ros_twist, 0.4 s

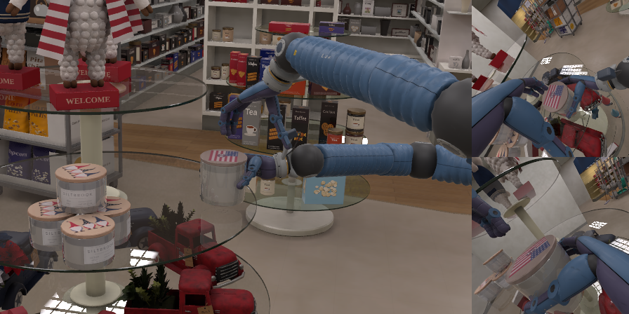R 892 208 72, 26 95 -17, 96 -26 0, 105, tips 13 -18 141, 23 102 142, 6 103 142, -11 104 138. L 797 222 186, -1 1 -100, -97 26 1, 116, tips 15 41 131, 23 -125 133, 6 -126 133, -11 -125 129. Camera 248 1504 588, 41 -86 -30, -90 -44 4

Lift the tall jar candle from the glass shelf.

right_twist: {linear: {x: -0.066, y: -0.092, z: 0.008}, angular: {x: 0.00, y: 0.00, z: 0.00}}
right_gripper: {position: 0.090}
right_thumb: {thumb_x: 0.000, thumb_y: 0.000, thumb_z: 0.000}
right_index: {index_x: 0.000, index_y: 0.000, index_z: 0.000}
right_middle: {middle_x: 0.000, middle_y: 0.000, middle_z: 0.000}
right_ring: {ring_x: 0.000, ring_y: 0.000, ring_z: 0.000}
left_twist: {linear: {x: 0.114, y: -0.114, z: -0.058}, angular: {x: 0.00, y: 0.00, z: 0.00}}
left_gripper: {position: 0.116}
left_thumb: {thumb_x: 0.000, thumb_y: 0.000, thumb_z: 0.000}
left_index: {index_x: 0.000, index_y: 0.000, index_z: 0.000}
left_middle: {middle_x: 0.000, middle_y: 0.000, middle_z: 0.000}
left_ring: {ring_x: 0.000, ring_y: 0.000, ring_z: 0.000}
